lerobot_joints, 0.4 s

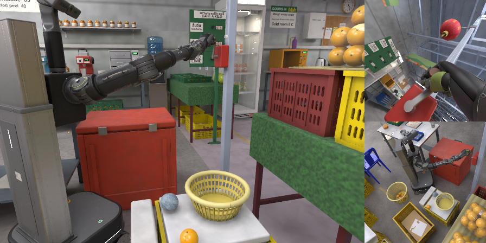R joints 131 58 56 58 -115 6 35, 697 -396 1059, 94 -9 -34, 35 10 93, 0, tips 19 53 110, 26 66 113, 7 63 115, -11 44 54, -26 43 54. Torso joints 495. Camera -471 -947 969, 82 51 -26, 53 -85 -1
{"j1.pos": 131.4, "j2.pos": 58.4, "j3.pos": 55.6, "j4.pos": 58.2, "j5.pos": -115.5, "j6.pos": 6.2, "j7.pos": 35.1, "grip.pos": 0, "thumb_x.pos": 19.4, "thumb_y.pos": 53.3, "thumb_z.pos": 109.5, "index_x.pos": 25.9, "index_y.pos": 66.3, "index_z.pos": 112.8, "middle_x.pos": 7.0, "middle_y.pos": 63.2, "middle_z.pos": 114.8, "ring_x.pos": -10.9, "ring_y.pos": 43.8, "ring_z.pos": 54.4, "little_x.pos": -25.8, "little_y.pos": 42.5, "little_z.pos": 54.1, "t1.pos": 495.1}

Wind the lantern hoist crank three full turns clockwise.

{"j1.pos": 126.4, "j2.pos": 74.4, "j3.pos": 58.5, "j4.pos": 72.3, "j5.pos": -103.7, "j6.pos": 10.5, "j7.pos": 14.8, "grip.pos": 0, "thumb_x.pos": 18.8, "thumb_y.pos": 60.7, "thumb_z.pos": 106.3, "index_x.pos": 25.5, "index_y.pos": 64.9, "index_z.pos": 113.0, "middle_x.pos": 6.0, "middle_y.pos": 56.5, "middle_z.pos": 112.4, "ring_x.pos": -11.5, "ring_y.pos": 44.3, "ring_z.pos": 55.4, "little_x.pos": -25.7, "little_y.pos": 42.5, "little_z.pos": 54.1, "t1.pos": 495.2}
